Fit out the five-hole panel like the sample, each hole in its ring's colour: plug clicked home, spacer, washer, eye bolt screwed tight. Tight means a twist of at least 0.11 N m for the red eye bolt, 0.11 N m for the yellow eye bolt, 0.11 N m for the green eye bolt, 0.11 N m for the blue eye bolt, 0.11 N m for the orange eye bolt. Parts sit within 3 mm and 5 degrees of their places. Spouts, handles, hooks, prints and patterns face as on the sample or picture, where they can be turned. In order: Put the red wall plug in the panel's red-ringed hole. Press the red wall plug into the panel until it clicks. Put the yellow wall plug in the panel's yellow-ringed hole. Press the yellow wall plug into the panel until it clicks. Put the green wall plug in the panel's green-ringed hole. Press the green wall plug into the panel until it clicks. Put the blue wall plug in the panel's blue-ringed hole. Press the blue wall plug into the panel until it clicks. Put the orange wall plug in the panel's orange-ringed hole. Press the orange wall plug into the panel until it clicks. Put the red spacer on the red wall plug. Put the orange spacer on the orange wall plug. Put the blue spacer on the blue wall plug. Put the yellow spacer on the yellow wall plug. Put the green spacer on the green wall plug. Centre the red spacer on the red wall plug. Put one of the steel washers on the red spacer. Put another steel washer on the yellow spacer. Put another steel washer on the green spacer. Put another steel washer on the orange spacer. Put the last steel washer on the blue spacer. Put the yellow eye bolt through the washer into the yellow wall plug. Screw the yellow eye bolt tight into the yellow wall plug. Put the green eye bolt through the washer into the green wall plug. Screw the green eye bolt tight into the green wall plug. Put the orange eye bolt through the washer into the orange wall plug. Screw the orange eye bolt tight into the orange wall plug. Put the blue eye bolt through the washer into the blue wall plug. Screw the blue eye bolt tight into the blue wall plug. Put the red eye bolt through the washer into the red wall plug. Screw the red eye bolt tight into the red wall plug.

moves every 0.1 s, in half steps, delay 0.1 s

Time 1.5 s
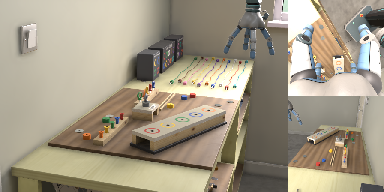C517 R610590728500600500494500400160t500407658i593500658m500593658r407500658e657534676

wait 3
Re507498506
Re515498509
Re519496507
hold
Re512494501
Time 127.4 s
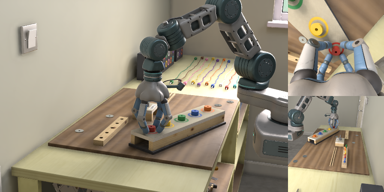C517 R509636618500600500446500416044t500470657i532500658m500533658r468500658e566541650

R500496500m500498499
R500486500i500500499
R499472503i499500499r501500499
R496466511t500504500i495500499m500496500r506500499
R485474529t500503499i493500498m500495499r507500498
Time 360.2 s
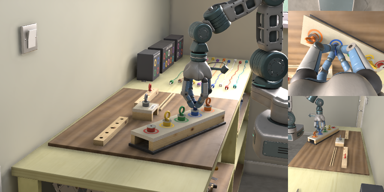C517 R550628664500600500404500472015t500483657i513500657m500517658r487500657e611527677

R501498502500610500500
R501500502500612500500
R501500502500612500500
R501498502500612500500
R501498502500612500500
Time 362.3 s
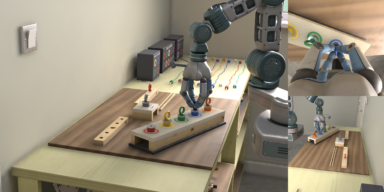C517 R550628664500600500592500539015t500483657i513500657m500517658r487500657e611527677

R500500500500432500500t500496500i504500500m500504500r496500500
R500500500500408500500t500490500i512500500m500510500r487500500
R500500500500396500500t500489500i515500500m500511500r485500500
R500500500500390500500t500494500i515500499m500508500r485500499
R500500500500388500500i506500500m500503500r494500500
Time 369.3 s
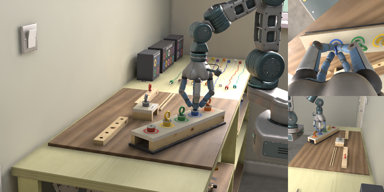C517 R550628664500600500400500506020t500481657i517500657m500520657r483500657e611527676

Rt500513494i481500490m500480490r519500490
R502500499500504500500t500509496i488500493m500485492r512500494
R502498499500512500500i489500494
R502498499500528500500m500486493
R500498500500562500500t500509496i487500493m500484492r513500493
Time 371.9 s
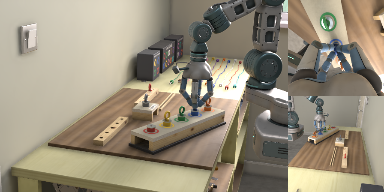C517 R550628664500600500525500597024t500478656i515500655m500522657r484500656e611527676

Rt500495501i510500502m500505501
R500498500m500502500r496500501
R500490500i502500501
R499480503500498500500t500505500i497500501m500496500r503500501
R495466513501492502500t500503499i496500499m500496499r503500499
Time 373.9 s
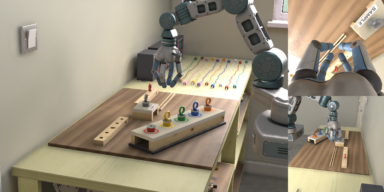C517 R524627732499600501404498527028t500476658i524500657m500524658r476500657e583541699

R457512597503432501500
R457512597505434502500
R458512594505436502500
R461510586504440500500
R470510564504456500500
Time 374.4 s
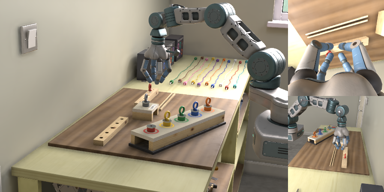C517 R513630758497600502406498467029t500476658i524500657m500524657r476500657e569560713

R479506541504472500500
R489500518503486501500
hold
hold
hold
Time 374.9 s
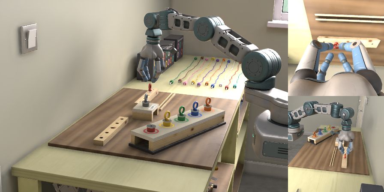C517 R510631766497600503413499450029t500476658i524500657m500524657r476500657e565567715

hold
hold
R499500498
hold
hold
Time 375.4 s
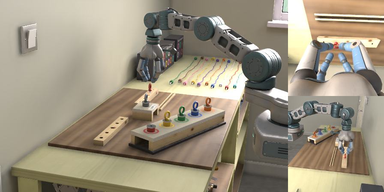C517 R509631766497600503413499450029t500476658i524500657m500524657r476500657e565566715

hold
R499510503
R499520503
R500528500500502500500
R500532500
R500528500
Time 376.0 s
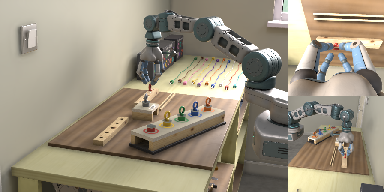C517 R509636766497600503413499451029t500476658i524500657m500524657r476500657e565568716

R500518500
R500508500
hold
hold
Rt500505500i496500500m500495500r505500500
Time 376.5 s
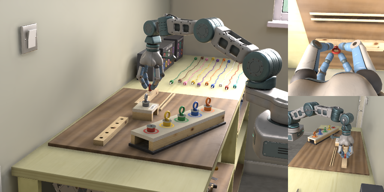C517 R509639766497600503413499451029t500476658i524500657m500524657r476500657e565568716

hold
Rt500506500i496500500m500495500
Rt500506500i495500500m500495500r505500500
Rt500506500m500495500r505500500
Rt500506500i495500500m500495500r505500500
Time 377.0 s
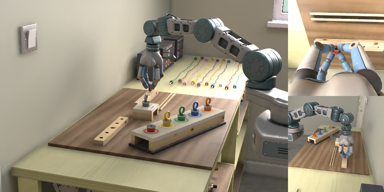C517 R509639766497600503413499451014t500485658i518500657m500517658r482500658e565568716

Rt500501500i495500500m500495500r500500499
Rt500503498i497500498m500497498r504500498
Rt500506496i494500496m500492495r509500495
Rt500509495i490500494m500488493r513500494
Ri489500494r513500494
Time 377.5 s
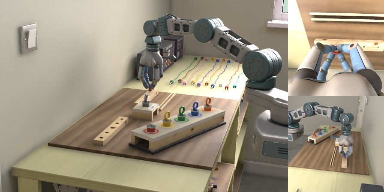C517 R509639766497600503413499451009t500487657i516500657m500515657r484500657e565568716

hold
hold
R500492500
R500482500e504500500
R500468500e504498500
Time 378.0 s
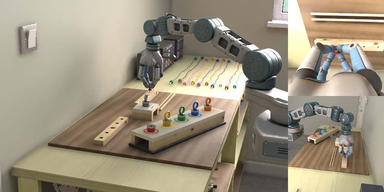C517 R509638766497600503413499451009t500487657i515500656m500515657r484500657e565568716

R501458497e501492497
R500454491e501484493
R500454480500502500500e505476487
R500460456500504500500
R501468431500506500500
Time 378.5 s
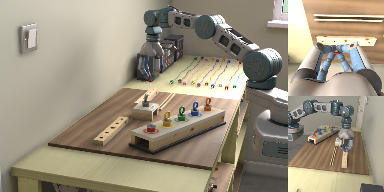C517 R509626761497600503412499452008t500487657i515500656m500514657r485500657e567562713

R503472411499508498500
R501476402497510499500
R500478399497510499500
R501478396497510499500
R501478396497508499500i491500496
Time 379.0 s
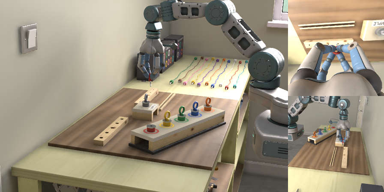C517 R509620735497600503408499460008t500487657i515500656m500514657r485500657e574546699

R501478398497508499500
R501478398497510499500e521476459
R499478397497510499500
R500480399497508499500
R499484397499508498500
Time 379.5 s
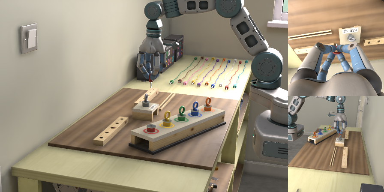C517 R509614708498600502405498468008t500487657i515500656m500514657r485500657e579539687

R501492396499508498500
R501496396497510499500
R501500398497510499500
R501504396497508499500i492499496m499490494r512499494
R501504396497508499500i492499496m499490494r512499494
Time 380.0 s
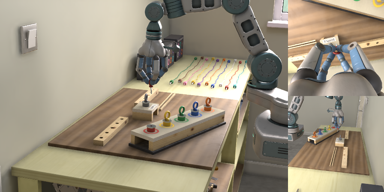C517 R509613679498600502403499476008t500487657i515500656m500514657r485500657e581535676

R499504397499510498500i492499496m499490495r512499494
R501504396499510498500i492499496m499490495r512499494
R500506394497508499500i492499496m498490495r512499494
R501506396498508501500i492499496m498490495r512499494e487506466
R501504396498508501500i492499496m498490495r512499494
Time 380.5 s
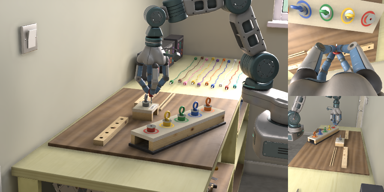C517 R509615651499600501401499485008t500487657i515500656m500514656r485500657e578535666

R501504398497510499500i492499496m498490495r512499494
R499504397497510499500i492499496m498490495r512499494
R499504402499508498500i492499496m498490495r512499494
R500504410500506500500i492499497m498490496r512499494
R501504431498506501500i493499497m498490496r512499494
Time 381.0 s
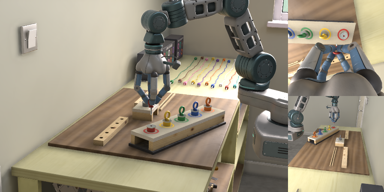C517 R508616624500600501400500493008t500487657i515500656m500514656r485500657e572536654

R502502457i493499497m498490496r512499494
R501498482i492499497m498490495r512499494
Ri492499496m498490495r512499494
Ri492499496m498491495r512499494
Ri492499496m498491495r512499494
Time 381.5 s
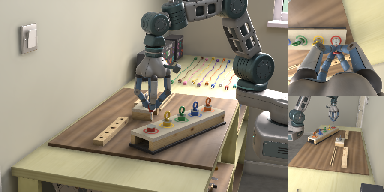C517 R509616618500600500400500495008t500487657i515500656m500514657r485500657e571537652

R500500500i493499497m498491495r512499494
Ri493499497m498491495r512499494
R500504500501502502500i493499497m498491495r512499494
R503512501503506505500i493499496m498491495r512499494
R505518502503508507500i493498496m498491495r512499494
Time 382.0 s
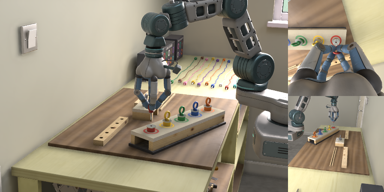C517 R509617618498600501400498497008t500487657i515500657m500514657r485500657e572536652

R507524501505506506500i493498496m498491495r512498494
R503524503504504505500i493498497m498491495r512498494
R500522500i493498497m498491495r512498494
R501522502i493498497m498491495r512498494
R500522500i493498496m498491495r512498493
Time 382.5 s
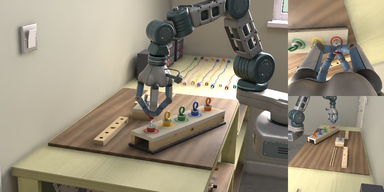C517 R509624619495600503400495500008t500487657i515500656m500514657r485500657e573537651

R500518500i493498496m498491495r512498493
R500514500i493498497m498491496r512498494
R500508500i493498497m498491495r512498494
Ri493498497m498491495r512498494
Ri493498497m498491495r512498494
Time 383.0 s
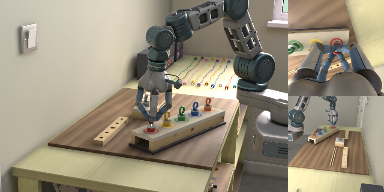C517 R509627619495600503400495500008t500487657i515500656m500514656r485500656e572537650

R500500500i493498497m498491496r512498494
Ri493498497m498491496r512498494
R500502500i493498497m498491496r512498494
R500504500i493498497m498491495r512498494
R500504500i493498497m498491495r512498494
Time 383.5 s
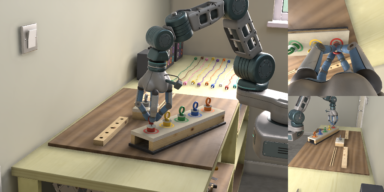C517 R509627619495600503400495500008t500487657i515500656m500514657r485500656e572538650

Ri494498497m497491495r512498494
R500502500500514500500i494498496m497491495r512498494
R500502500500536500500i494498496m497491495r512498494
R499502498500564500500t499507497i494498497m497492496r512498494e496508495
R499502498500588500500t499507497i493498497m497492496r512498494
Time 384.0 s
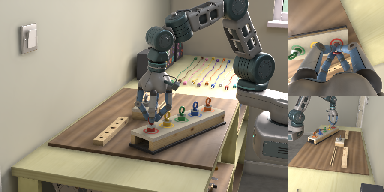C517 R509627619496600505403495525007t500487657i515500656m500513656r485500656e571538650

R499502498501602502500t499507497i493498497m497492496r512498494
R498502496500608500500i493498497m497492496r512498494
R497502497500608500500i493498497m497492496r512498494
R496502500500606500500i494498497m497492496r512498494
R496502500501606502500t499507496i494498497m497492496r512498494
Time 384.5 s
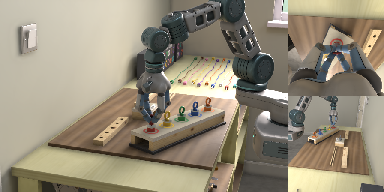C517 R509627618501600506467494594007t500487657i515500656m500513656r485500656e568539647

R496502500501608502500t499507496i494498497m497492496r512498494e490512502
R496502502500608500500t499507496i494498497m497492496r512498494
R495502503500608500500t499507497i494498497m497492496r512498494
R495502503500596500500t499507497i494497497m497492496r512498494
R497502503500578500500t499507497i494497497m497492496r512498494
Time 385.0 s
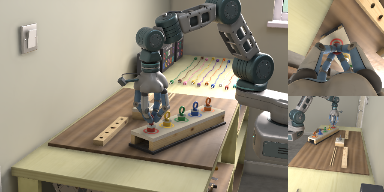C517 R509627617506600503559494581007t500488657i515500656m500513657r485500656e565541648

R498502505500552500500t499507497i494497498m497492496r512498494
Ri494497498m497492496r512497494
R499502503500506500500i494497498m497492496r512497494
Rt499507496i494497497m497492496r512497494
Rt499507496i494497497m497492496r512497494
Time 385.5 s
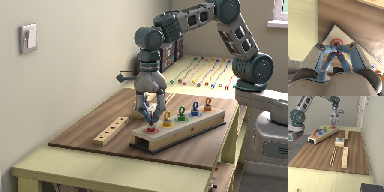C517 R508627617507600501576494565007t500488657i515500656m500513657r485500657e565540649

R500502504500498500500t500504498i497499498m498496498r506499497
R500502504500496500500t500500501i500500501m500500499r501500500
R500502504499492503500t500498500i502500500m500502500r498500500
R503500507498488510500t500496500i504500500m500504500r496500500
R503500507497474512500t500488499i512500500m500511500r489500500
R503500505497452508500t500484499i516500500m500515500r485500500
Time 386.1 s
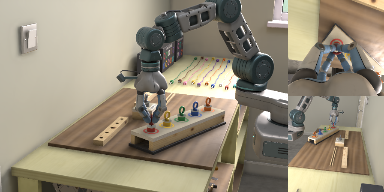C517 R509627618502600501572498570014t500484657i517500656m500517657r482500657e568539650

R501500502498426501500t500485499r491500500
R498500501500404500500t500494501i505500501m500506501
R498498501500392500500t500500501i499500501m500500501r501500501
R500498500500390500500t500503501
R500500500500390500500r501500500e502508504
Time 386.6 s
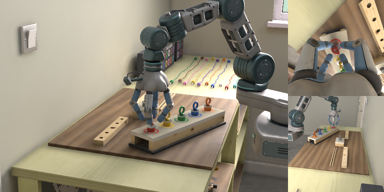C517 R509627618500600500500500600040t500470657i529500657m500529658r471500657e569539651

R500500500500388500500
R503500501500388500500
R499500498500388500500
R499500498500388500500
R500500500500388500500
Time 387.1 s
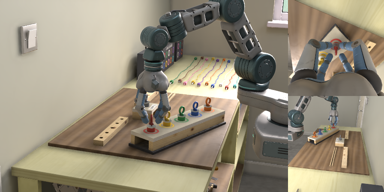C517 R508627618500600500413500550037t500472658i528500658m500528658r472500657e569540651

R501500502500390500500
R500500500500390500500
R500500500500388500500e502508504
R500500500500388500500
R501500502500390500500
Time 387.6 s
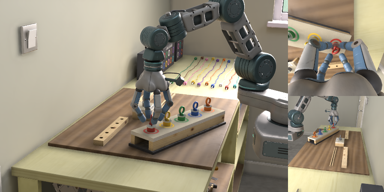C517 R509627618500600500413500451037t500472658i528500658m500528658r472500657e569541652

R500500500500388500500
R499500498500388500500
R500500500500388500500
R500500500501388502500
R500500500501390502500
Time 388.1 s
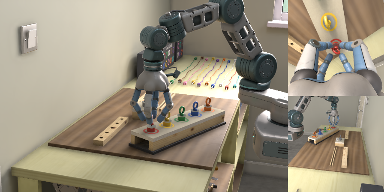C517 R508627618500600500499500400037t500472658i528500658m500528658r472500657e569541652

R502500499500390500500e503506503
R500500500500388500500
R501500502500388500500
R500500500500388500500
R500500500500398500500t500505500i495500500m500494500r504500501
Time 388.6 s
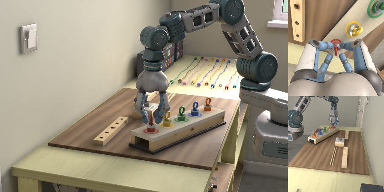C517 R509627618500600500586499448037t500472658i528500658m500528658r472500657e569541652

R500500500501416502500
R500500500501444502500t500505500i495500500m500494500r505500500
R500498500500476500500t500505500i495500500m500494500r506500500
Rt500505500i495500500m500494500r506500500
R500500500500504500500t500505500i499500500m500494500r501500500
